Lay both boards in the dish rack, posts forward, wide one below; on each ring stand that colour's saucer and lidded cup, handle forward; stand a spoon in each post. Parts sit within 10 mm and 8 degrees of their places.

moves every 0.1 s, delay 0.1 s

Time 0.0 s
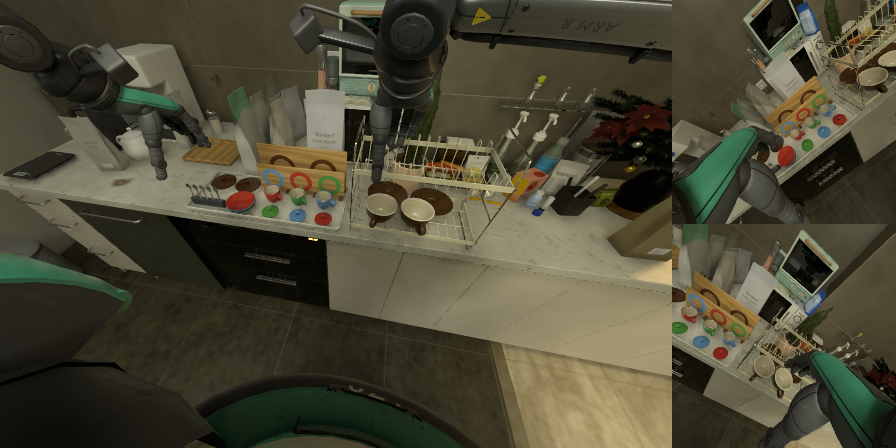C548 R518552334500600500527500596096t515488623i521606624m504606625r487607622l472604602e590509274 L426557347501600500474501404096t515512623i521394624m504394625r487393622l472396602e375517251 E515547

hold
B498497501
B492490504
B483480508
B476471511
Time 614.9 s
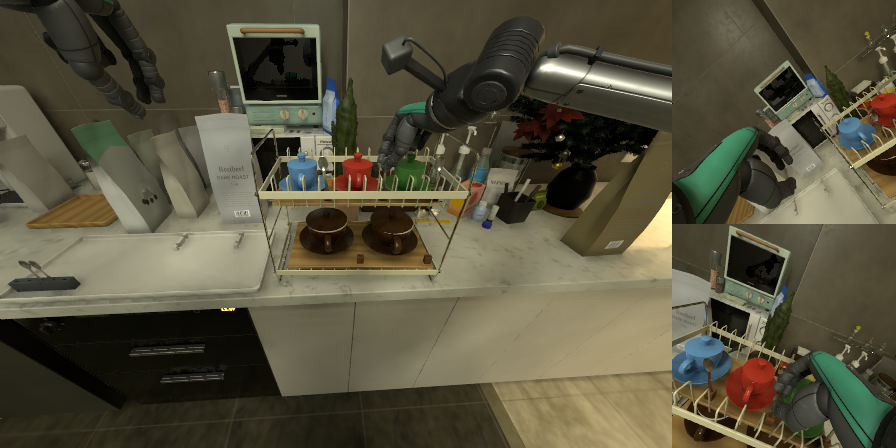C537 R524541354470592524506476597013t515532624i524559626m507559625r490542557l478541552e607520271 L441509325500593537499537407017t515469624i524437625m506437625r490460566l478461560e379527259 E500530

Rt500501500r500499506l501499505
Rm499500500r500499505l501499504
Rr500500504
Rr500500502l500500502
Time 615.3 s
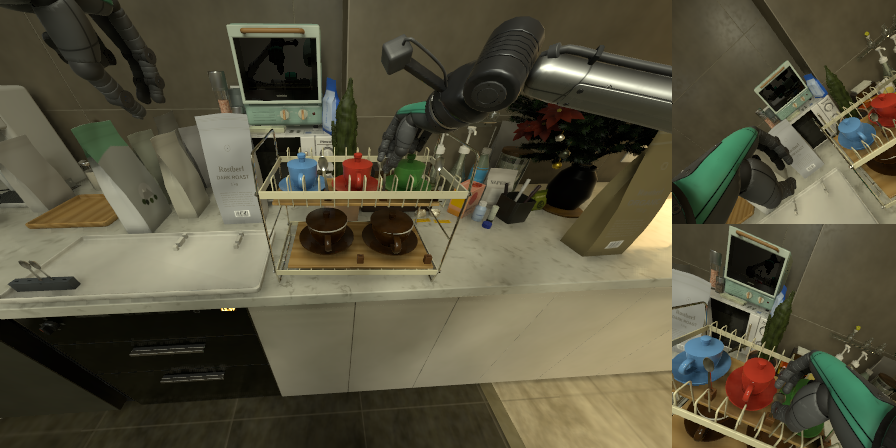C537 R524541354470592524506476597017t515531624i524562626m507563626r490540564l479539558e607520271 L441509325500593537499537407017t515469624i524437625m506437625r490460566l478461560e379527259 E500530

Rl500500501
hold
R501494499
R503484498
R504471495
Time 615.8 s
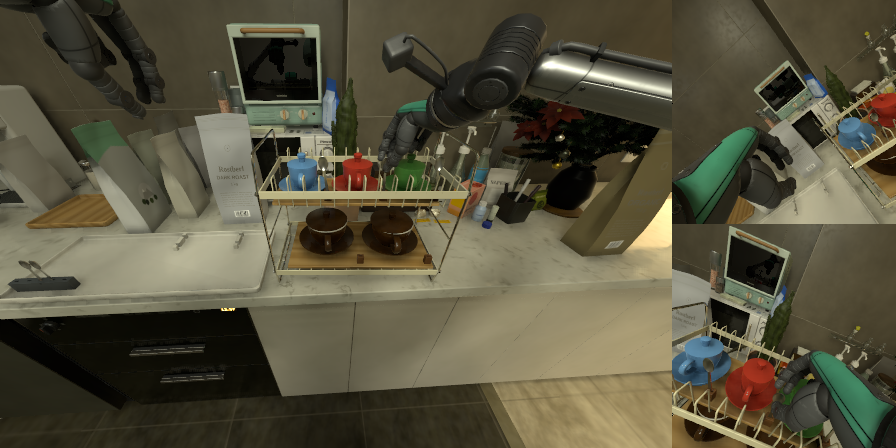C537 R524539354470592524506476597017t515531624i524562626m506563626r490540566l478539560e607520271 L441509325500593537499537407017t515469624i524437625m506437625r490460566l478461560e379527259 E500530

R504461491
R507455485500500499500
R511454481501500498500e501483490
R518460475502501495500
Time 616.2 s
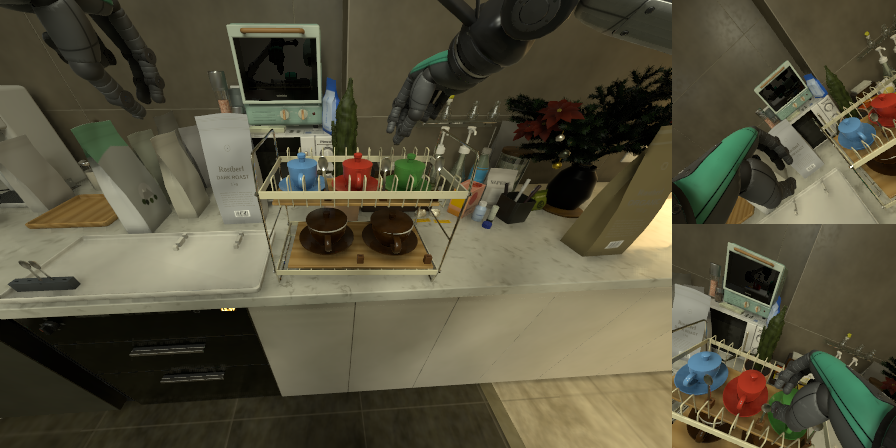C537 R527524350471592524506476597017t515531624i524563626m506563626r490540566l478539560e606516270 L441509325500593537499537407017t515469624i524437625m506437625r490460566l478461560e379527259 E500530

R528471471503501492500
R535481467504501489500
R540488466505502488500
R540491466505502488500
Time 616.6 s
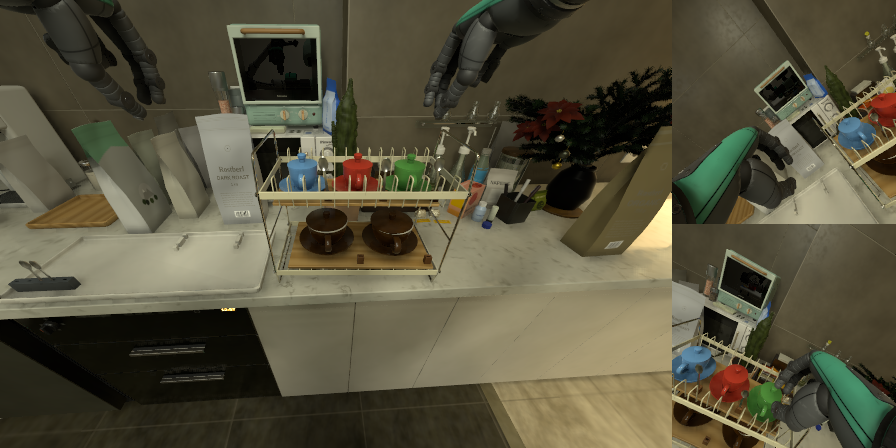C537 R538513339482594530504471596017t515531624i524563626m506563626r490540566l478539560e611513262 L441510325500593537499537407017t515469624i524437625m506437625r490460566l478461560e379527259 E500530

R539492467505502488500
R534493471504501489500
R527495478503501491500
R517497486
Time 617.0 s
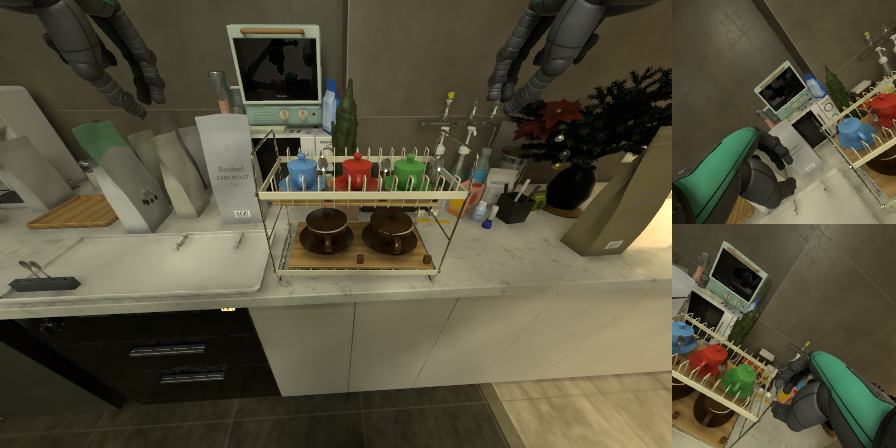C537 R555510326498593537501463593017t515531624i524563626m506563626r490540566l478539560e619518249 L441509325500593537499537407017t515469624i524437625m506437625r490460566l478461560e379527259 E500530

R507498494500500498500
R501500499500500499500
hold
hold
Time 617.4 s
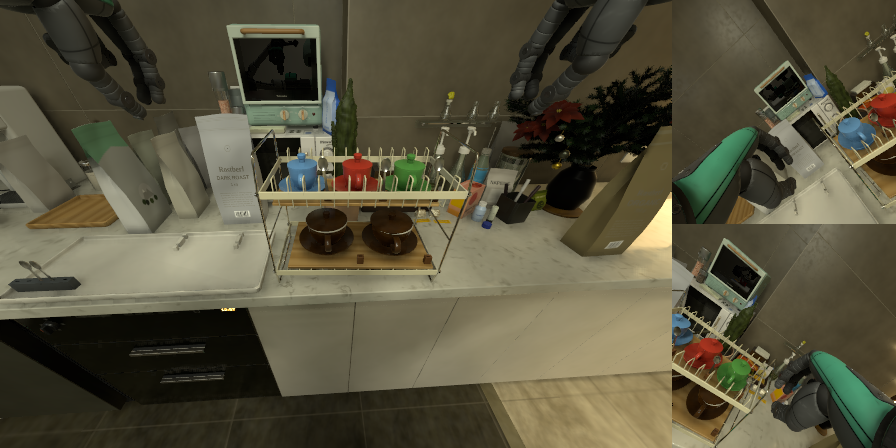C537 R557509324500593538501462593017t515531624i524563626m506563626r490540566l478539560e620519247 L441509325500593537499537407017t515469624i524437625m506437625r490460566l478461560e379527259 E500530

hold
B500503500
B500507500
B500513501
B500518501
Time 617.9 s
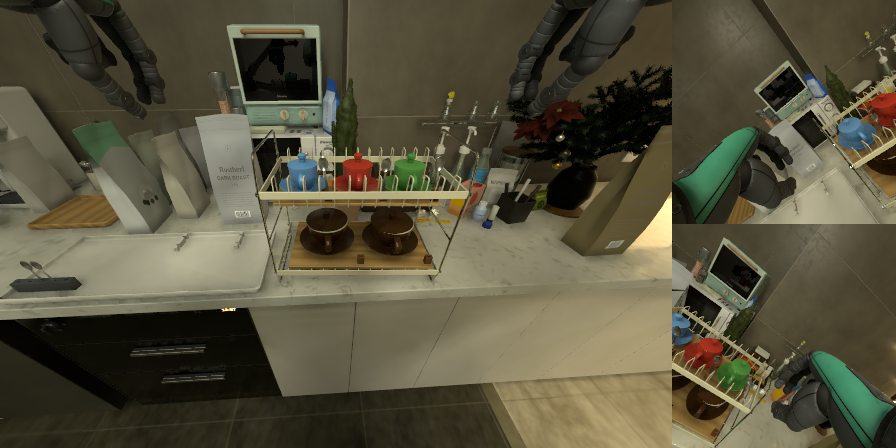C537 R557510324500593537501463593017t515531624i524563626m506563626r490540566l478539560e619519248 L441509325500593537499537407017t515469624i524437625m506437625r490460566l478461560e378527259 E500530

B500524501
B501529501
R499499500 B501534501
B501539501
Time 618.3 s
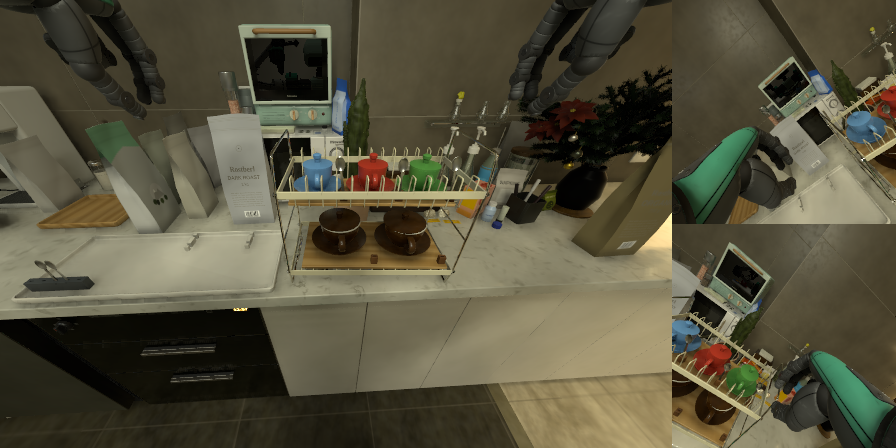C537 R557510324500593537501463593017t515531624i524563626m506563626r490540566l478539560e620519248 L441509325500593537499537407017t515469624i524437625m506437625r490460566l478461560e379527259 E500530

B500544501
B500548502
B500551502
B501555503
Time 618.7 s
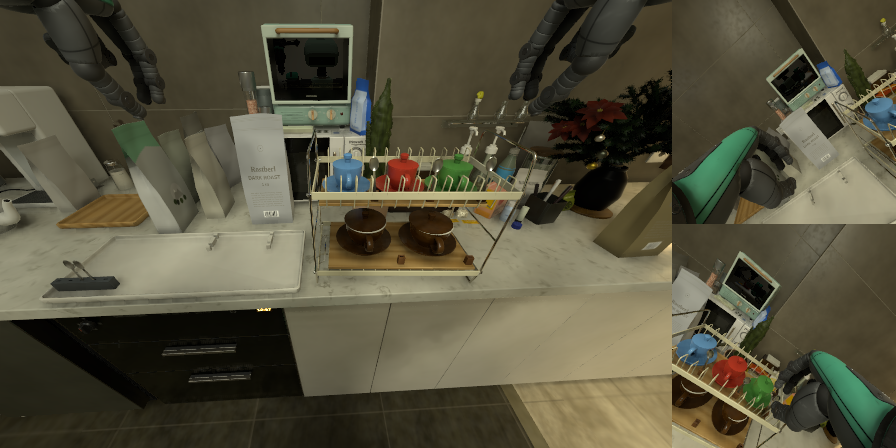C537 R557509324500593537501463593017t515531624i524563626m506563626r490540566l478539560e620519247 L441509325500593537499537407017t515469624i524437625m506437625r490460566l478461560e379527259 E500530

B501558502
B501561502
B501564502
B501566503
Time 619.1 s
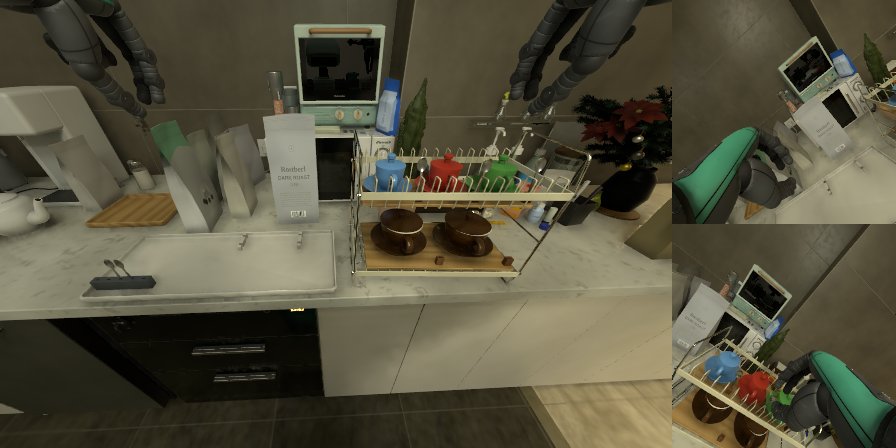C537 R557509324500593537501463593017t515531624i524563626m506563626r490540566l478539560e617519248 L441509325500593537499537407017t515469624i524437625m506437625r490460566l478461560e375527259 E500530

B500567503
B500568503
B501569503
B501570502
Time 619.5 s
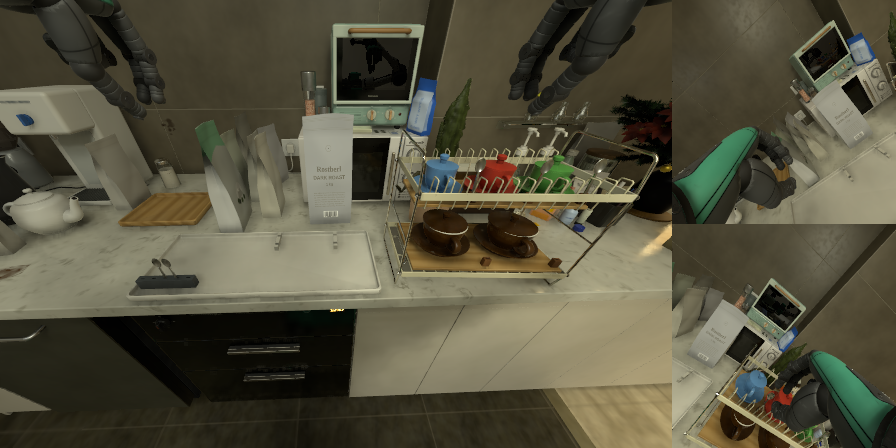C537 R557509324500593537501463593017t515531624i524563626m506563626r490540566l478539560e620519247 L441509325500593537499537407017t515469624i524437625m506437625r490460566l478461560e379527259 E500530

B501569502
B501568503
B501567503
B500566503
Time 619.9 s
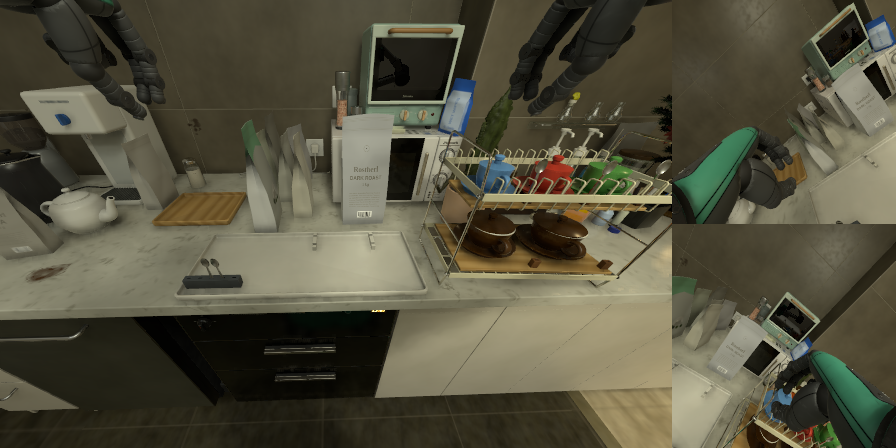C537 R557509324500593537501463593017t515531624i524563626m506563626r490540566l478539560e621519248 L441510325500593537499537407017t515469624i524437625m506437625r490460566l478461560e379527259 E500530

B500564502
B501561502
B501558502
B501554502
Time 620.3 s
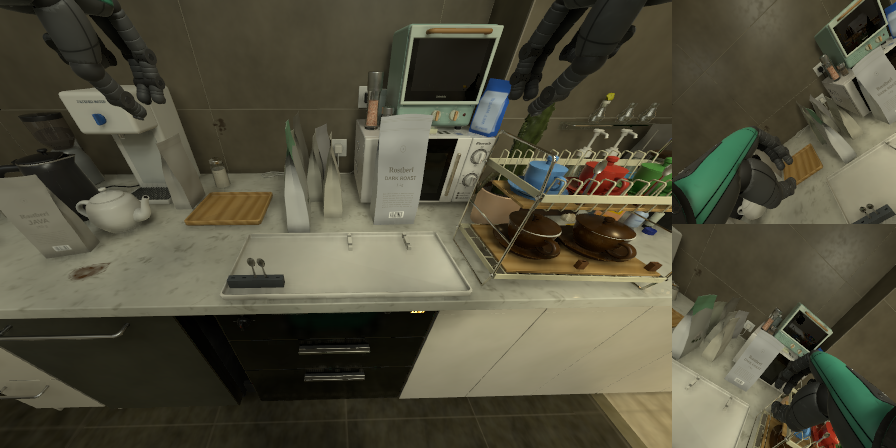C537 R557509324500593537501463593017t515531624i524563626m506563626r490540566l478539560e621519248 L441509325500593537499537407017t515469624i524437625m506437625r490460566l478461560e379527259 E500530

B500551502
B501547502
B500543502
B501538502
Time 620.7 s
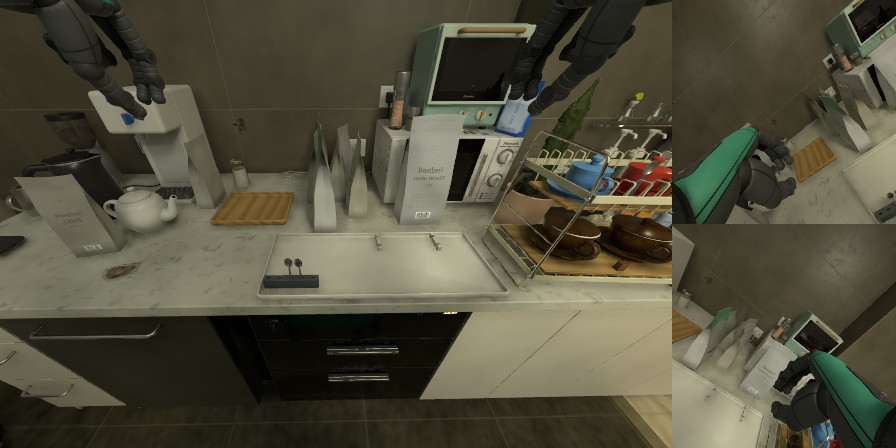C537 R557509324500593537501463593017t515531624i524563626m506563626r490540566l478539560e619519248 L441509325500593537499537407017t515469624i524437625m506437625r490460566l478461560e377527259 E500530

B500534501
B501529501
B500523501
B500518501
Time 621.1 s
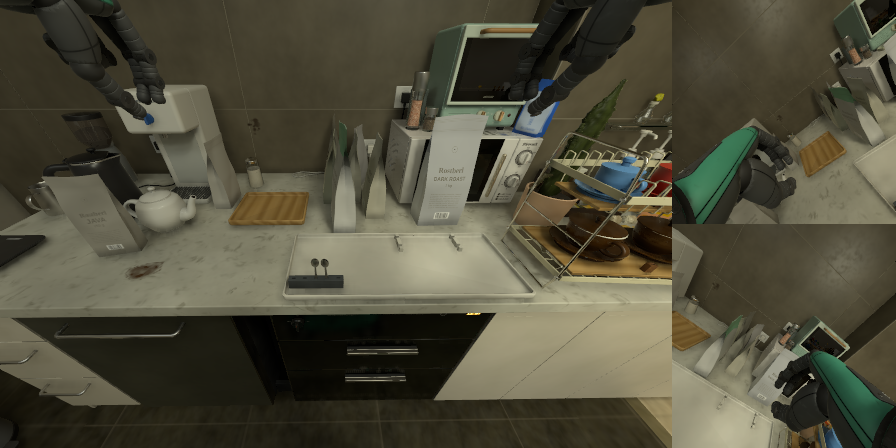C537 R557509324500593537501463593017t515531624i524563626m506563626r490540566l478539560e621519247 L441510325500593537499537407017t515469624i524437625m506437625r490460566l478461560e379527259 E500530

B500512500
B500507500
hold
hold
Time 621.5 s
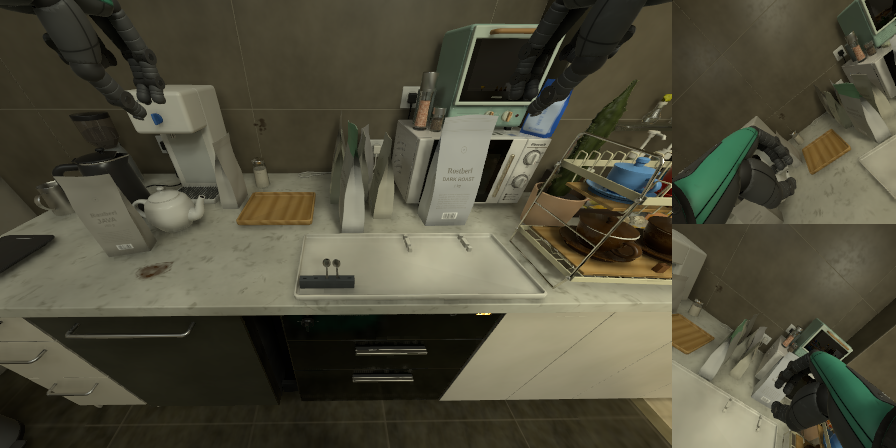C537 R557509324501593537501463593017t515531624i524563626m506563626r490540566l478539560e621519248 L441510325500593537499537407017t515469624i524437625m506437625r490460566l478461560e380527259 E500530

hold
hold
hold
hold
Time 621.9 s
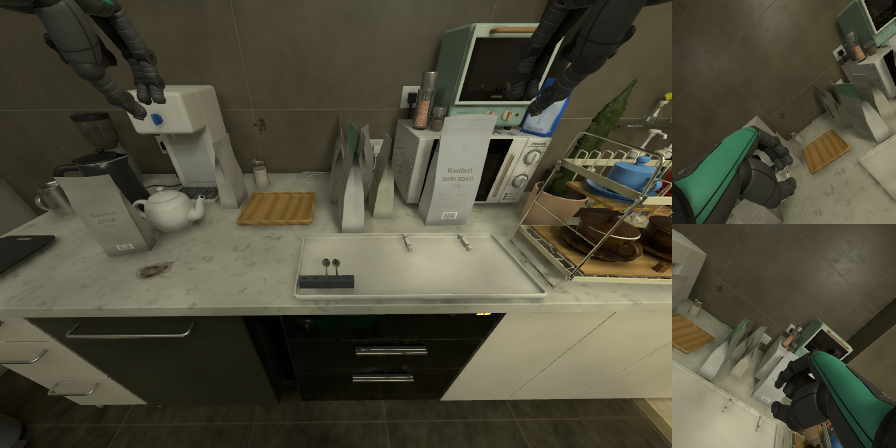C537 R557509324500593537501463593017t515531624i524563626m506563626r490540566l478539560e620519248 L441509325500593537499537407017t515469624i524437625m506437625r490460566l478461560e379527259 E500530

hold
hold
L508512502499500498500t500502500i500498500m500498500
L515525505498500497500
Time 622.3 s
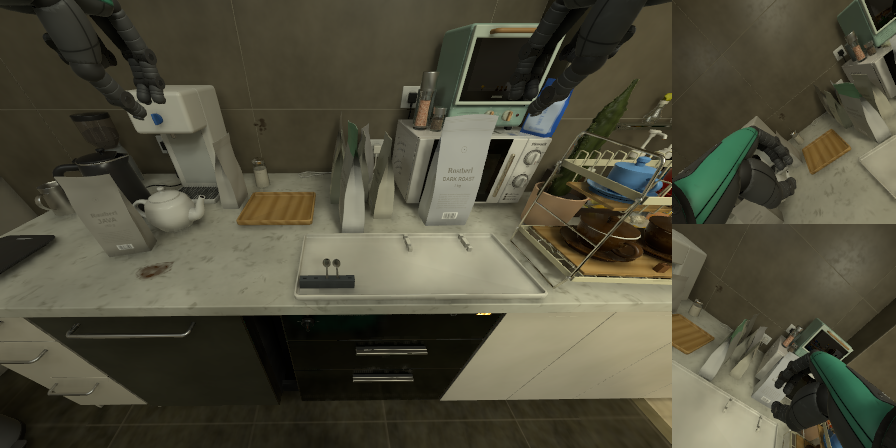C537 R557509324500593537501463593017t515531624i524563626m506563626r490540566l478539560e620519248 L441509325500593537499537407017t515469624i524437625m506437625r490460566l478461560e379527259 E500530

L522537508496501495500
L526542510496501494500
L528545510496501494500
L529545509496501494500
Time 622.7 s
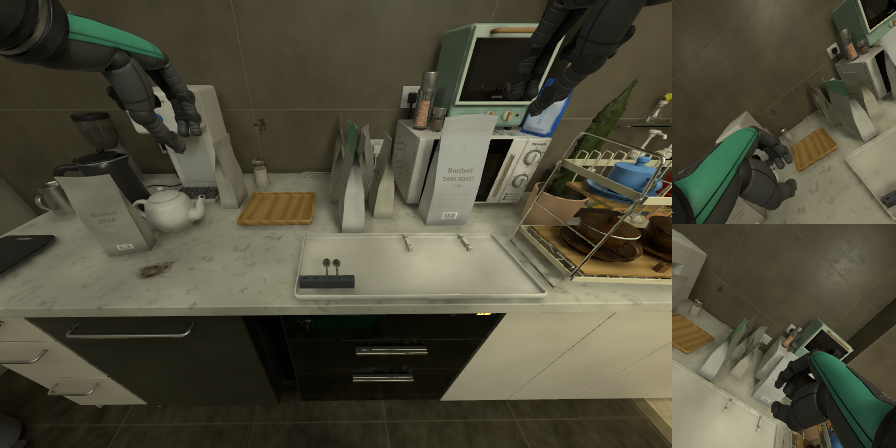C537 R557509324500593537501463593017t515531624i524563626m506563626r490540566l478539560e620519248 L449522328506594533501533406021t515471624i524436625m506436625r490460566l478461560e379531261 E500530

L528545509496501494500
L528545510496501493500e507512511
L528546510496501493500e507513511
L528545509496501494500e509515513
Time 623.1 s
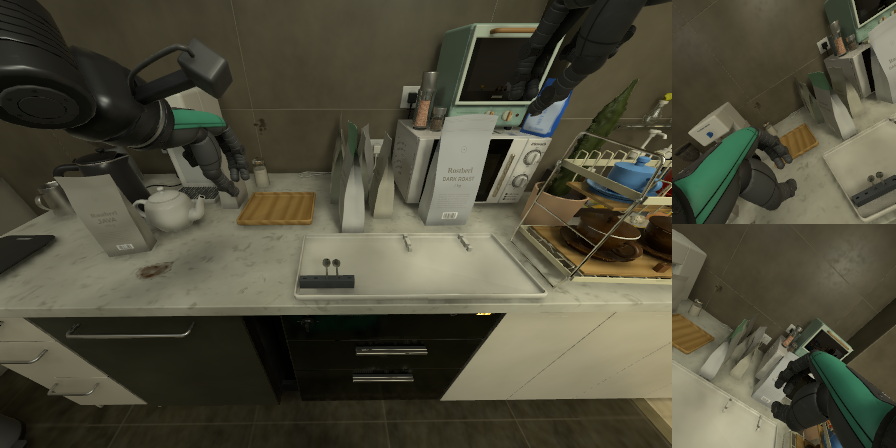C537 R557509324500593537501463593017t515531624i524563626m506563626r490540566l478539560e620519248 L461541332514595528502528404021t515471624i524435625m506436625r490460566l478461560e381536265 E500530

L528545509496501494500e509517513
L528545510496500494500
L528546510496500493500
L528545510496501493500
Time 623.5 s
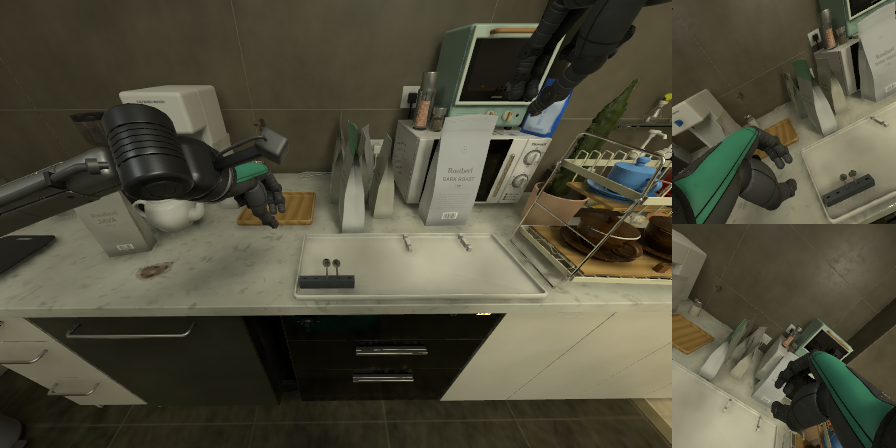C537 R557509324500593537501463593017t515531624i524563626m506563626r490540566l478539560e620519248 L473559336522595522504521402021t515471624i524435625m506435625r490460566l478461560e386543271 E500530

L527544509496501494500
L526542509496501494500
L521534507497500495500
L515525505498500496500e509510506
